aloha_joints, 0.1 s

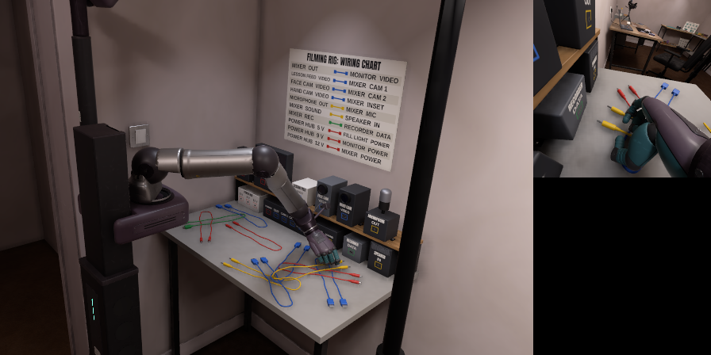R joints 46 84 40 73 65 -61 -19, 607 -334 12, 39 -12 -91, -30 -95 0, 13, tips 17 27 107, 17 67 108, 6 43 75, -10 40 67, -22 39 60. Torso joints 790. Base. Camera -594 -1186 858, 66 67 -34, 72 -69 5
[0.805, 1.472, 0.701, 1.266, 1.135, -1.059, -0.330, 0.14, 0.017, 0.027, 0.107, 0.017, 0.067, 0.108, 0.006, 0.043, 0.075, -0.010, 0.040, 0.067, -0.022, 0.039, 0.060, 0.790, 0.000, 0.000, 0.000]

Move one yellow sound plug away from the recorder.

[0.784, 1.509, 0.698, 1.193, 1.141, -1.040, -0.362, 0.14, 0.017, 0.027, 0.107, 0.017, 0.067, 0.108, 0.006, 0.043, 0.075, -0.010, 0.041, 0.066, -0.021, 0.039, 0.060, 0.790, 0.000, 0.000, 0.000]
